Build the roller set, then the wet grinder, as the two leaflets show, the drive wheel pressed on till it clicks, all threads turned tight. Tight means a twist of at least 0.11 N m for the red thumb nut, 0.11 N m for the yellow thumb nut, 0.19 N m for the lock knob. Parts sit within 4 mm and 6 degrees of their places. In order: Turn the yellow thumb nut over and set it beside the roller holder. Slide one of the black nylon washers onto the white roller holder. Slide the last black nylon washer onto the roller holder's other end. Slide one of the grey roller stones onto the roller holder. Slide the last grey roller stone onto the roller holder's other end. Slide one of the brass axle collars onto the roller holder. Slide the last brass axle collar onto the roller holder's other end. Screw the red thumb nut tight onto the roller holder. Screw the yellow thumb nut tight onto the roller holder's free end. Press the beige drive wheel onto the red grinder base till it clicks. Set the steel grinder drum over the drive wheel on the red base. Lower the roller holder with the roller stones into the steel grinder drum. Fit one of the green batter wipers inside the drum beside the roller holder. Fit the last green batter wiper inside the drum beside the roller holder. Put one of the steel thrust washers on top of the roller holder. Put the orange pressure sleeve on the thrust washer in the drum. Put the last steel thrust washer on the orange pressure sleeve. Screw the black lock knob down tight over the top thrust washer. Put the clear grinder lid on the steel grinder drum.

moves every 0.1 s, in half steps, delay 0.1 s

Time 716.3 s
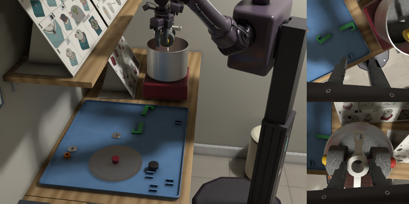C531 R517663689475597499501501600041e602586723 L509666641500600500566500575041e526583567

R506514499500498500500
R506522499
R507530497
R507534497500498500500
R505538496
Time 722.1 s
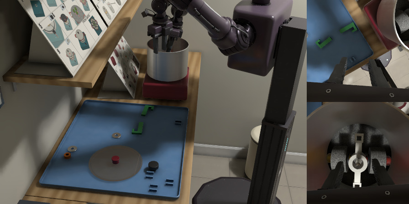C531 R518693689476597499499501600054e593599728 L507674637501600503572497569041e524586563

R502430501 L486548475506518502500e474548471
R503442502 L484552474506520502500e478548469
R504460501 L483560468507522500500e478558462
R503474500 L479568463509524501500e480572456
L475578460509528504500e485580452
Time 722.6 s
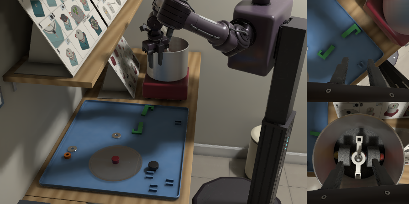C531 R518677689476597499500501600054e598592726 L502689629501600510584494553036e517600553

R503496500 L474584457511530505500e493588448
L475586455512532504500e502592445
L474586454511532505500e510584451
L474586454511530505500e516572460
L474586457511530505500e519560462
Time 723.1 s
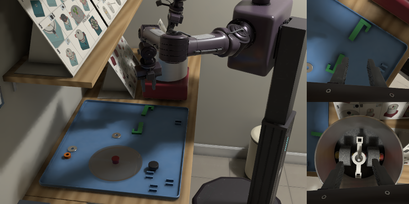C531 R517676689476597499499501600054e599592726 L494713617502598520596493526036e517624537

L474584457511530508500
L475580460511530508500
R503498500 L478570462510526507500
L482560467507522507500
L489542477505516506500
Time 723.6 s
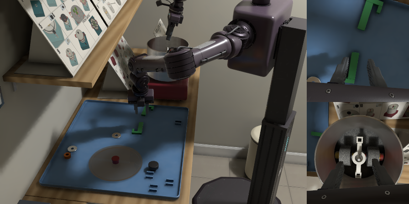C531 R517676689476597499499501600054e599592726 L487734606502596528600497501036e523635530

L494524488505510503500
L499510494
hold
hold
hold
hold
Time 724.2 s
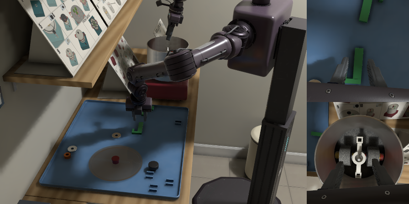C531 R517676689476597499499501600054e599592726 L485741603502595531600500493036e523637529

L502496501
L500496503
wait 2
L504498501
hold
L504500501
L504506501e494506505
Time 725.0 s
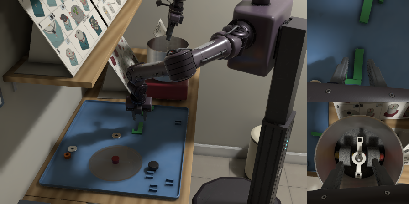C531 R517676689476597499499501600054e599592726 L485741603502595531600500493036e523637530

L506518502e493514510
L507532505
L507534505
L507530505
L505522503
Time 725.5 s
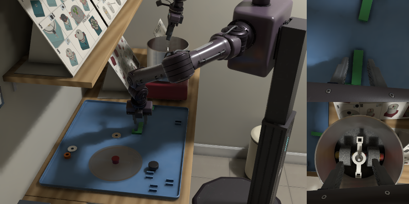C531 R517676689476597499499501600054e599592726 L486747604502595531600500493036e521639532

L503512502
L502502501500500500464
hold
L503498500
hold
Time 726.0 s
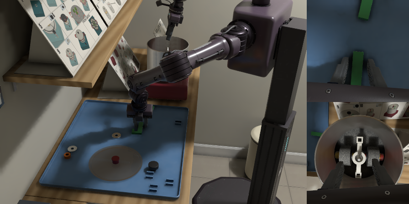C531 R517676689476597499499501600054e599592726 L486751604503595531600500493033e520640533

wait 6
L503500500
hold
hold
R508496503500494500500 L504488501499498502500
R513492506502486501500 L508470503498496499500
R520484509507474505500 L520442514499490494500
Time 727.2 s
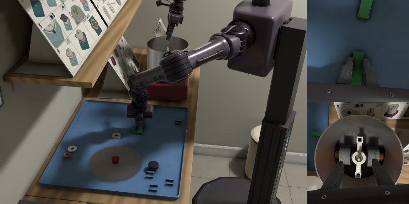C531 R518676689476597499498501600054e599592726 L486750604502595530600500494019e520640533

R530478514509462509476 L537420524498484489500
R537474517510450510500e549482518 L554412538498474482500
R543470519513442509500 L568416549496466475500
R542470520515440510500 L575422553493462473500
R542470520516440512500 L578424556491460471500
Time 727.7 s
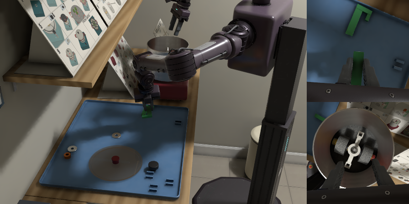C531 R525670693470595496459491591051e612588731 L497730612509595530598487514019e523636530

R540468519519440511500 L578424556491458471500
R542468520519442511500 L578424556491458471500
R543468519519442511500e566502510 L581424555488458472500
R543470519521442512500e563514515 L581424555487460474500
R543470519522442513500e557530523 L578422556485460472500
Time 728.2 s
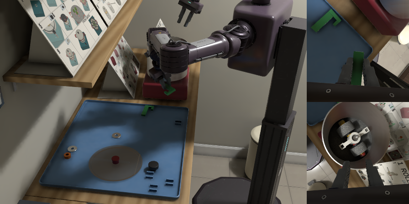C531 R536662698462592493420471552030e631588736 L518709628523593528578466552019e517632537

R542470520522442513500e555540527 L577422557485458472500
R541468522522442513500e554540521 L579424558483460473500
R540470519525444513500e548542519 L578424556483460473500
R537474514524452512500e537540517 L579424554481460474500
R531478512519460511500 L578424553480460473500
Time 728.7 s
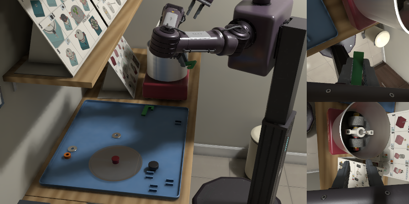C531 R546654704455589490411455501030e647599742 L537690642534590525547460579019e509624551

R521484508514472508500 L577424555478462472500
R512488504509482504500 L571426558477462474500
R506494499 L552438569476462475500e490476583
L529454580476462475500e495482587
R501500498 L499476590474462474500e498494589
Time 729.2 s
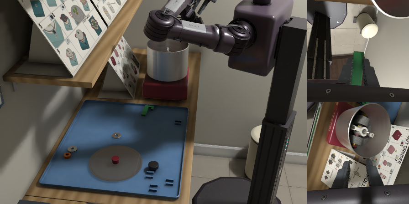C531 R552650706451586489419450469030e654604744 L557668661548585522502474597019e504616572

L475494600473464476500
L460506601472466477500
L453512597473466479500
L455512588474470481500
L461508575476474485500
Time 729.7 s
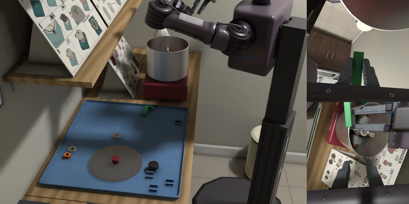C531 R552650707451587489419450470030e654604744 L550666688561577518467504594019e505616598

L473504552485482490500
L483502527492488494500
L491500509497494498500
hold
L499498494500500500500
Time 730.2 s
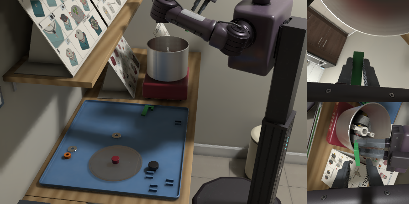C531 R552650707451587489419450470030e654604744 L543668702565574517454521586019e510616612

hold
hold
hold
L502500494
R499498494
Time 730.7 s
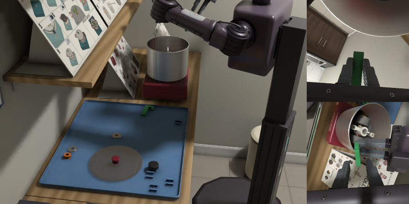C531 R552650707451587489419450470030e654604744 L543668702565574517454521586019e510616612

hold
hold
hold
R501504496 L501500496
R498508496
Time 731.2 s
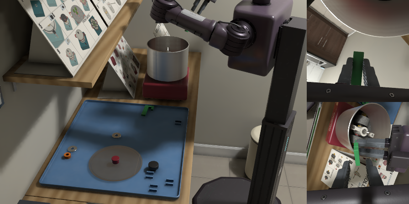C531 R552650707451587489419450470030e653604744 L543668701565574517454521586019e510616612

R492516494
R489520492502500501500 L501498496
R489522492
R490522493
R492520494
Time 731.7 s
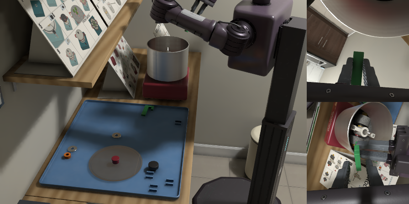C531 R549655706451587489419450469030e651604744 L543668701565574517454521586019e510616612

R491516496
R493510495
R496506495
hold
hold
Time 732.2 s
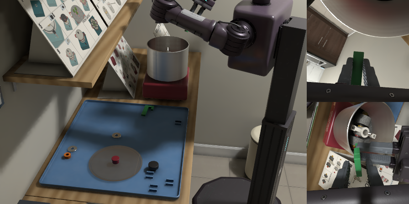C531 R547659705451586489419450469030e649605745 L543668701565574517454521586019e510616612

R502498497500500500470
hold
hold
hold
hold
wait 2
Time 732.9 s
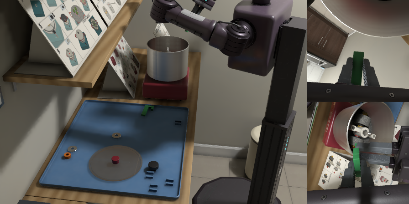C531 R547659705451586489419450469010e649605745 L543668701565574517454521586019e510616612

hold
hold
hold
L501498496500500500518
hold
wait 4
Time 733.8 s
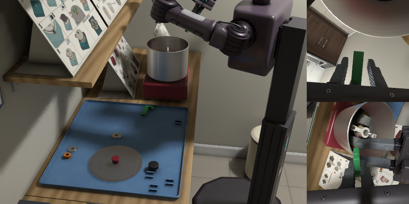C531 R547659705451586489419450469009e649605745 L543668701565574517454521586037e510616612

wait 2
L495490494
L486480492
L475468490e512462496
L468460487e518450496
R502494497 L469464488
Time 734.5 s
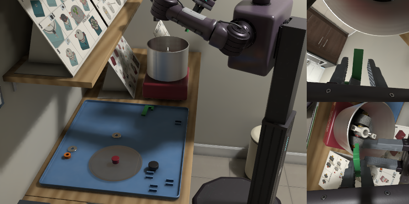C531 R547659705451586489419450469009e649605745 L540664700565574517454521586037e511611611

R505488496500502500500 L481476492
R507480497496510499500 L493488495
R507476497490520497500
R501476496482534494500
R495478494476548493500e486478492 L500500493
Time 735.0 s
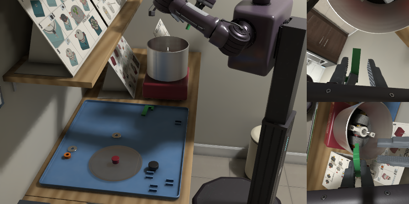C531 R548656706451586489416450478009e650604745 L535659699565574517454521586037e514606611

R489484492471556492500 L499502484500500503500
R487486491470558491500 L494504474499500504500
R487488491470558491500 L490508456499500509500
R486488492471560492500 L485510435497500515500e491480447
R487486491470562494500 L481512420494500518500e493474434
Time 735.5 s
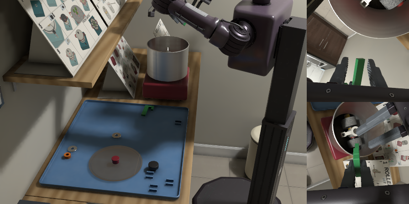C531 R546652705453588491414458529009e645600743 L534659696563576517454520586037e512605606

R488486489470562494500 L479514412496500519500e494478432
R487488491471560492500 L477514408495500521500
R484490491471560492500e471484492 L476514409495500521500e505476435
R480494491472562495500e470484491 L475516411493500520500e512472435
R477496491472562495500 L476514409493500520500e514478436
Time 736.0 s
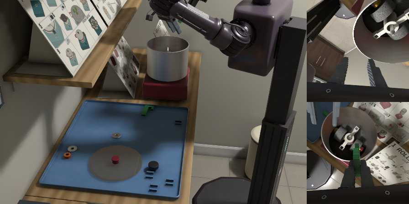C531 R541648703456589493450482585009e638596741 L527664671547587513450514585037e511599585

R477498491472562495500 L476514409494500523500e518478437
R474500489473562493500 L478514411495502521500e525476437
R475502487473562493500 L478514411495502521500e524484439
R475502487473562496500 L475514411495500521500
R474500489473562496500 L475512411493500520500
